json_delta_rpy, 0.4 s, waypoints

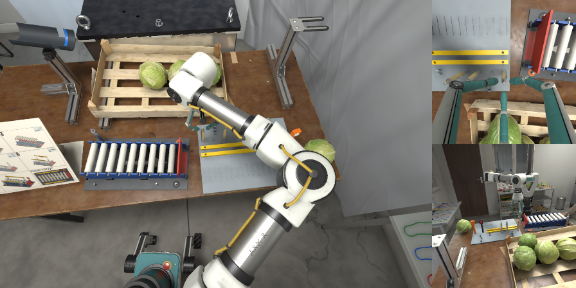R 629 -220 155, 0 0 -100, 37 93 0, 28, tips 0 -21 199, 17 10 199, -18 10 199. Base. Camera 227 -263 868, 41 -2 -91, 3 -100 3

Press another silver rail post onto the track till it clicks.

{"arm": {"position": {"x": 2.2, "y": 2.9, "z": -22.0}, "rotation": {"roll": 0.1, "pitch": 0.1, "yaw": 0.5}, "thumb": {"thumb_x": 0.0, "thumb_y": 0.4, "thumb_z": 0.1}, "index": {"index_x": 0.0, "index_y": 0.1, "index_z": 0.2}, "middle": {"middle_x": -0.1, "middle_y": 0.0, "middle_z": -0.1}}}
